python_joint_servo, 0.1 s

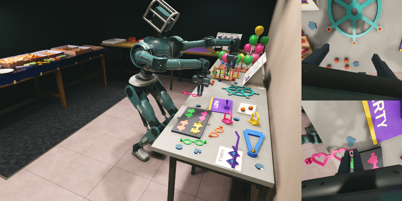R joints 94 29 -97 95 -87 85 -35, 475 -102 806, 0 0 -100, 99 17 0, 9. L joints 97 58 -88 86 93 -98 28, 501 360 882, 0 0 -100, 0 -100 0, 110. Torso joints 247. Base. Camera 1036 -1296 1349, -58 70 -42, 77 64 1
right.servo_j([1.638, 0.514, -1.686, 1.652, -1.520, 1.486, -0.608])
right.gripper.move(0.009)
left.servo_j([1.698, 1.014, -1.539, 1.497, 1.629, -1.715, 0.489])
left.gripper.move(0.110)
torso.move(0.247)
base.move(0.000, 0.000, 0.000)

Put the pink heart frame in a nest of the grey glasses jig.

right.servo_j([1.643, 0.572, -1.701, 1.583, -1.513, 1.480, -0.352])
right.gripper.move(0.000)
left.servo_j([1.700, 1.013, -1.539, 1.496, 1.629, -1.717, 0.488])
